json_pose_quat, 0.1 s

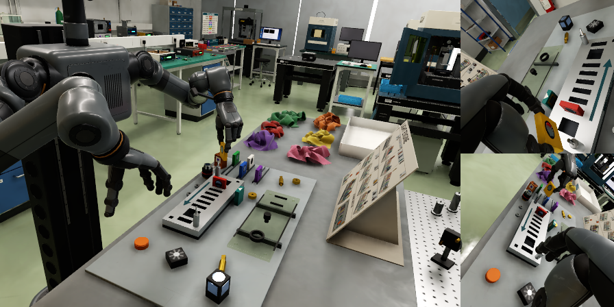R 484 -264 186, -1 -1 -100, 11 99 -1, 96, tips 17 -13 122, 29 106 123, 6 107 125, -18 107 121. L 472 174 154, 0 1 -100, -83 56 0, 23, tips 16 -19 123, 26 -73 125, 6 -45 63, -14 -42 56. Base. Camera 888 -692 545, -38 83 -40, 89 44 7
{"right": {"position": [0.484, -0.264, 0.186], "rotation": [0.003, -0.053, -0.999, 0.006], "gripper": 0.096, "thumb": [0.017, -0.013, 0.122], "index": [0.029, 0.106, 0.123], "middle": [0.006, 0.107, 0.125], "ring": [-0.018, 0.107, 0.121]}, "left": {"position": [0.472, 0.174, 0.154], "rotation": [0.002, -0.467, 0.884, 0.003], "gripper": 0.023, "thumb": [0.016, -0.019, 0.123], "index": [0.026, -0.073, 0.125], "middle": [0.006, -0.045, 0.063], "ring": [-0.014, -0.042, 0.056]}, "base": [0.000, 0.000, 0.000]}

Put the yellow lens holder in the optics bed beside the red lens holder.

{"right": {"position": [0.485, -0.264, 0.185], "index": [0.029, 0.106, 0.124]}, "left": {"position": [0.477, 0.156, 0.154], "rotation": [0.001, -0.535, 0.845, 0.003], "gripper": 0.008, "thumb": [0.020, -0.038, 0.120], "index": [0.024, -0.055, 0.120], "ring": [-0.013, -0.042, 0.057]}}
